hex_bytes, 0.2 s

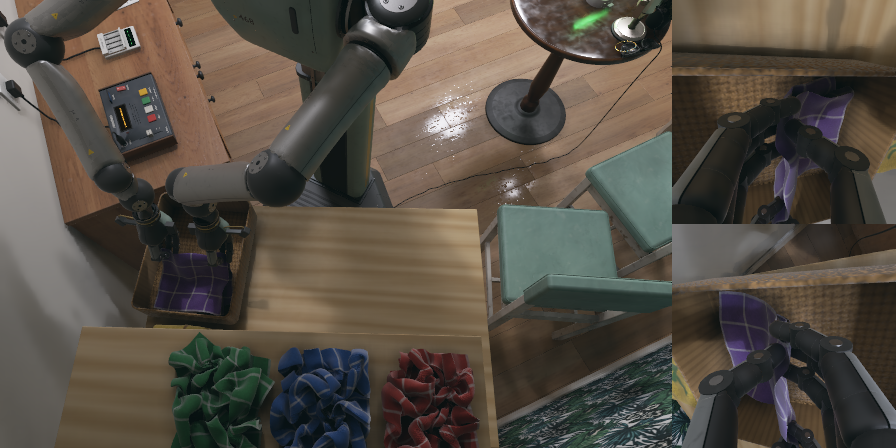R -481 1161 397, -3 97 -25, 11 25 96, 1, tips 0 -8 142, 23 -3 145, 0 11 147, -23 1 145. L -334 1161 382, -2 97 -25, -12 -25 -96, 0, tips 0 9 144, 23 5 144, 0 -8 147, -23 0 145. Base. Camera 2008, -2 93 38, 100 3 0

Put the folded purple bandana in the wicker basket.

8038C185D8228107FCFFF8008008008008008008008008008008008008017418647EB7FC800FFF800800800800800800800800800800800800800800800
